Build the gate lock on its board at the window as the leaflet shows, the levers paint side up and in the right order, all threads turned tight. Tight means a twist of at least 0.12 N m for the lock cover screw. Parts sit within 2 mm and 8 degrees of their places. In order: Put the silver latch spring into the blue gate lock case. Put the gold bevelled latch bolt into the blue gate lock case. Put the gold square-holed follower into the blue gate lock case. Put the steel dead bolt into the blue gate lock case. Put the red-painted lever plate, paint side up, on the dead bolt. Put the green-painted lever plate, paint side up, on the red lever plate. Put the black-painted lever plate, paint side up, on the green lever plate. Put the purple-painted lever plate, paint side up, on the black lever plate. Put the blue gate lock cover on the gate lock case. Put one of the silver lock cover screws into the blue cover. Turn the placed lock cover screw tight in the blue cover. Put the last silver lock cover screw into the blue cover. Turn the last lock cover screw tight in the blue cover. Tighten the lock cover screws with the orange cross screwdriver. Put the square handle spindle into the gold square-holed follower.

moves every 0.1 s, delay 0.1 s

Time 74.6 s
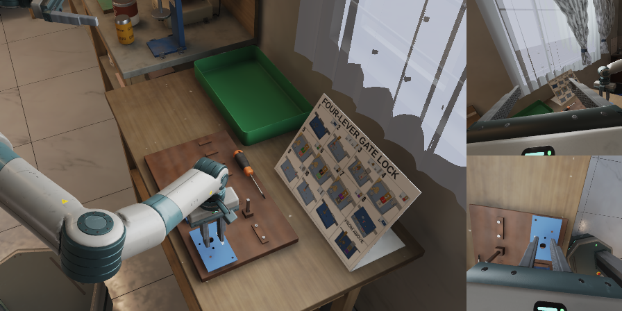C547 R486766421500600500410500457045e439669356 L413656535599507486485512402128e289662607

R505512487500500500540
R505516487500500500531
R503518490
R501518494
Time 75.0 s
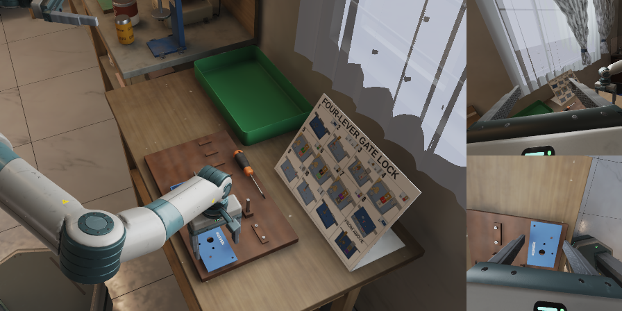C547 R488771417500600500410500457102e439669356 L413656535599507486485512402128e289662607

R500513497
R499507499
hold
hold
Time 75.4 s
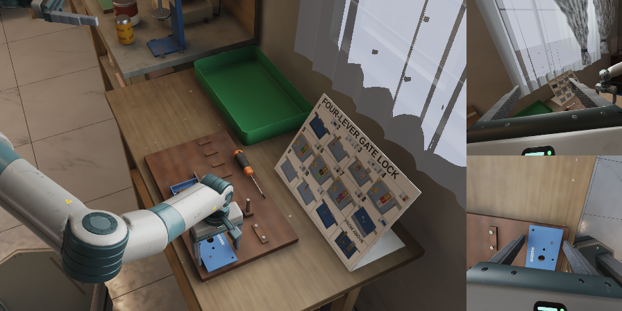C547 R488775416500600500410500457102e440670357 L413656535599507486485512402128e289662607

hold
R499499500
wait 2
R499499500500500500460
R499499500500500500460
R499498500500500500460
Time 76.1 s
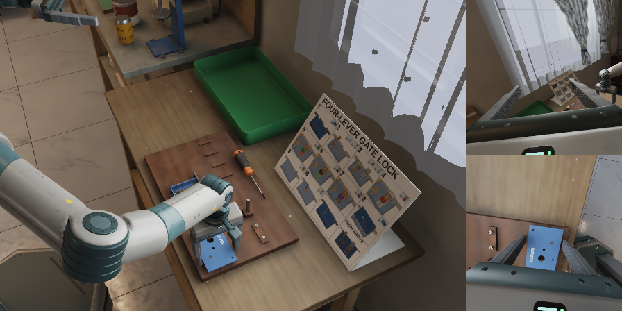C547 R488775416500600500410500457086e440670357 L413656535599507486485512402128e289662607

R499498500500500500490
R497493502500500499490
R495483506500500499490
R490476519
R483475537
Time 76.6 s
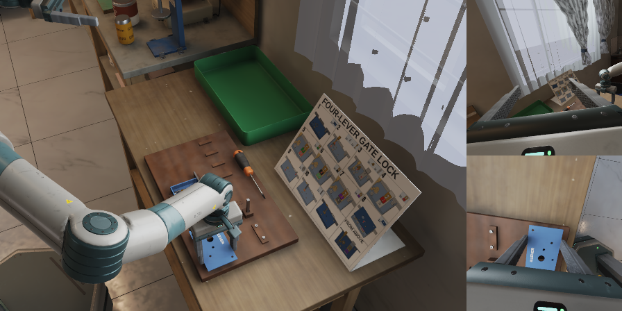C547 R487773417500600500410500457086e439669356 L413656535599507486485512402128e289662607

R476481554
R472490564e520516529
R471497567e523518537
R470502568
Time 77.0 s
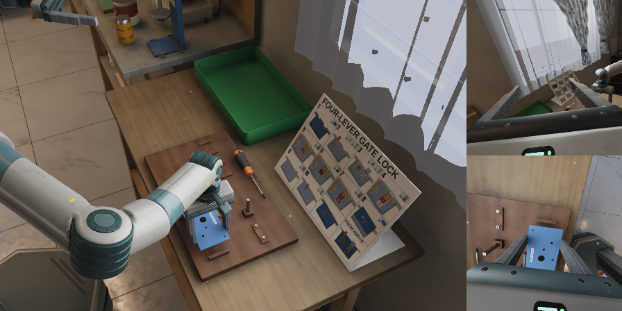C547 R480768434501600500409500457086e444674364 L413656535599507486486512402128e289662607

R472504562501499501500
R476506551
R482506536
R489505520
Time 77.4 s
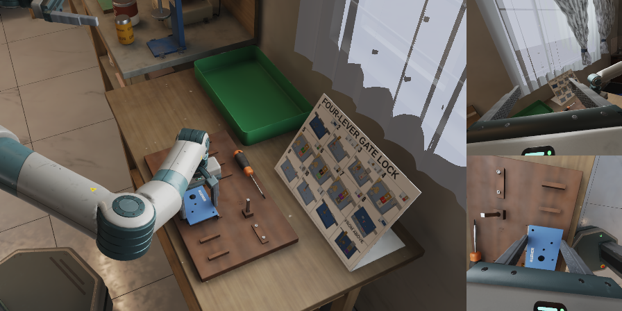C547 R473770453500600500410500457086e450679375 L413656535599507486485512402128e290662607

hold
hold
R499499500
hold
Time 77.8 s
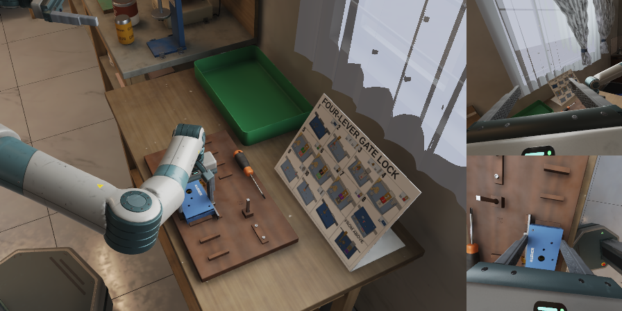C547 R471771456500600500410500457086e451680377 L413655535599507486485512402128e290662607

hold
R499499500
R498500500500501500500
R498501500
R498502500
R499502500
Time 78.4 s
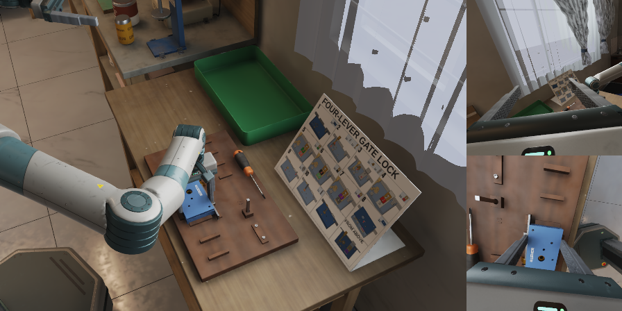C547 R471772456500600500410500457086e451681377 L413656535599507486485512402128e289662607

R499501500
R499501500
hold
R498500500
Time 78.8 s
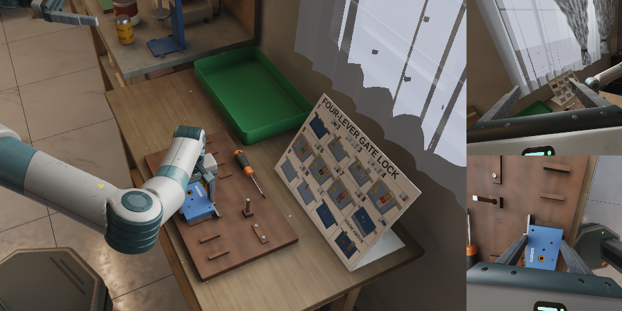C547 R471773456500600500409500458086e451681377 L413656535599507486485512402128e289662607

hold
hold
hold
R499499500500500500510
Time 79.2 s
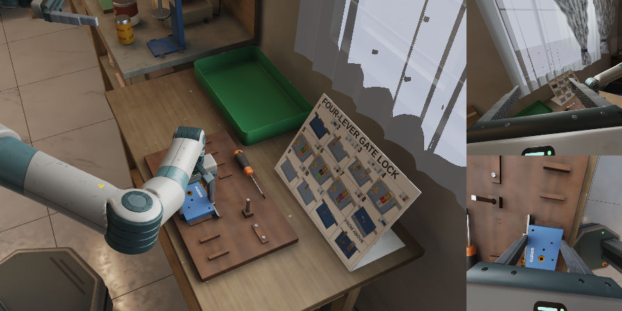C547 R471773456500600500409500458086e451681377 L413656535599507486485512402128e290662607

R499499500500500500508
R500497500
R506489502500499500500
R516480504500497500500
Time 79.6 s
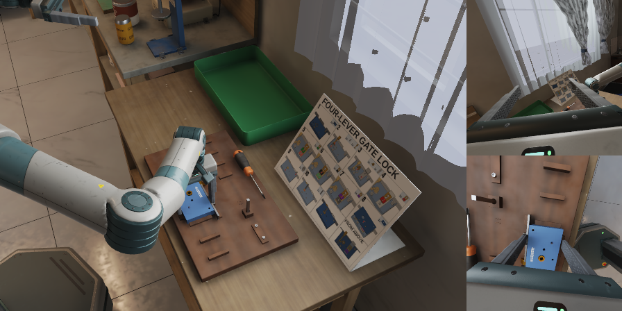C547 R471773457499600500409500457094e451681377 L413656535599507486485512402128e290662607

R536478508500491499500
R554482509500484499500
R566489502500477499500
R569494491500472499500
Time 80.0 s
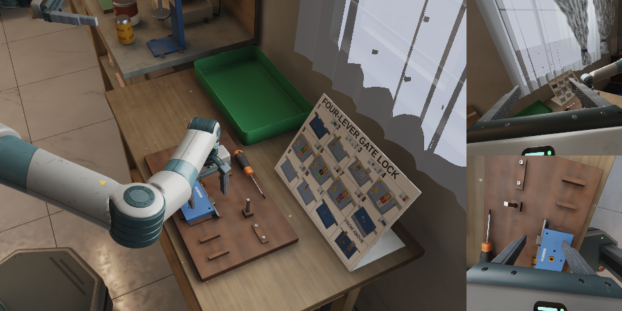C547 R486767459499600500417500445094e453681383 L413656535599507486486512402128e290662607

R565497474500471499500
R557497461500473499500
R545497457500478499500e499495496
R534498462500485498500
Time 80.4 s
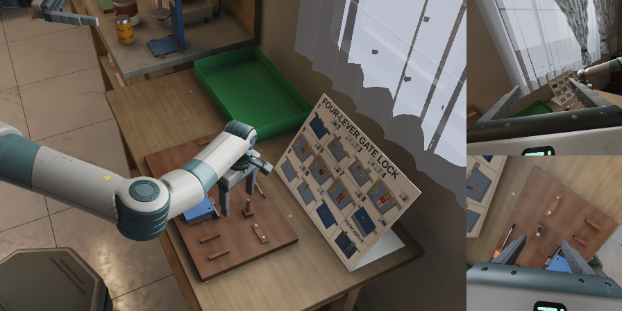C547 R506766449499600500437499422094e454681384 L413656535599507486485512402128e290662607

R520498476500491498500
hold
hold
hold
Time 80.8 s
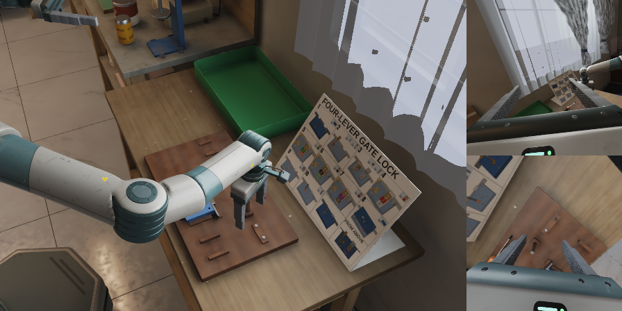C547 R511766443500600500443500417094e453680383 L413656535599507486486512402128e289662607

R499498499
hold
hold
R504503496500500500460
R508508493500500500460
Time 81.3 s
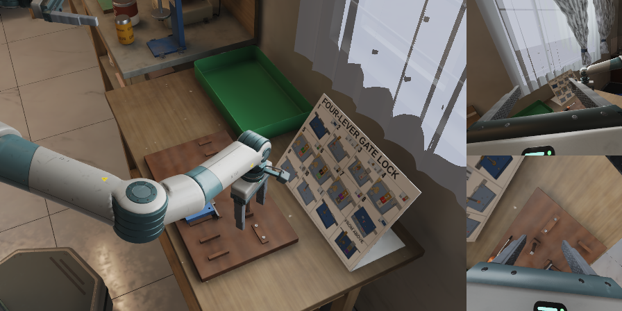C547 R511766443500600500443500418094e453680383 L413656535599507486485512402128e289662607

R511514490500500500460
R510518490500500500470
R506518493
R503516496
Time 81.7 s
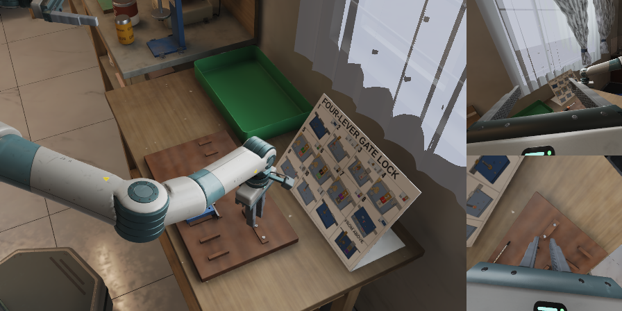C547 R515771440500600500443500418025e454682385 L413656535599507486485512402128e289662607

R500511498
R500506499
hold
hold
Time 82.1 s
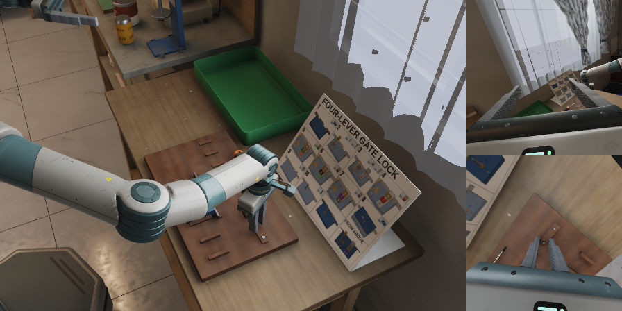C547 R515775440500600500443500417025e454683385 L413656535599507486485512402128e289662607

hold
R498499500500500500476
hold
hold
